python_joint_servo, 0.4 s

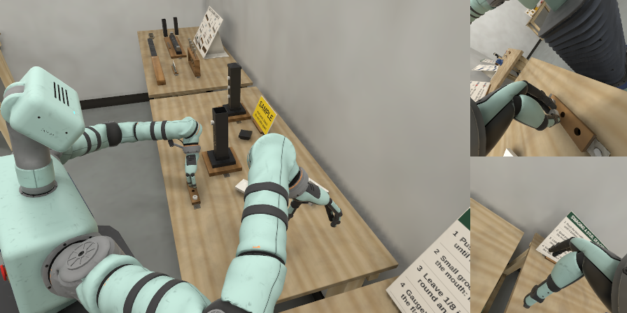R joints 114 98 -78 113 -140 115 -140, 492 -384 333, 0 0 -100, 77 -64 0, 81, tips 13 -10 103, 18 89 104, 3 90 105. L joints 64 46 -46 83 135 -105 -47, 505 138 51, 4 -2 -100, 53 85 1, 10, tips 12 -27 105, 18 -48 106, 3 -51 105. Torso joints 188. Base. Camera 85 -630 850, 50 61 -61, 78 -63 1
right.servo_j([1.981, 1.704, -1.355, 1.981, -2.435, 2.012, -2.451])
right.gripper.move(0.081)
right.move_thumb(0.013, -0.010, 0.103)
right.move_index(0.018, 0.089, 0.104)
right.move_middle(0.003, 0.090, 0.105)
left.servo_j([1.113, 0.797, -0.796, 1.446, 2.361, -1.829, -0.827])
left.gripper.move(0.010)
left.move_thumb(0.012, -0.027, 0.105)
left.move_index(0.018, -0.048, 0.106)
left.move_middle(0.003, -0.051, 0.105)
torso.move(0.188)
base.move(0.000, 0.000, 0.000)

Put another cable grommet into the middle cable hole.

left.servo_j([0.989, 0.868, -0.610, 1.571, 2.220, -1.677, -1.016])
left.gripper.move(0.000)
left.move_thumb(0.014, -0.038, 0.102)
left.move_index(0.018, -0.042, 0.103)
left.move_middle(0.003, -0.047, 0.104)
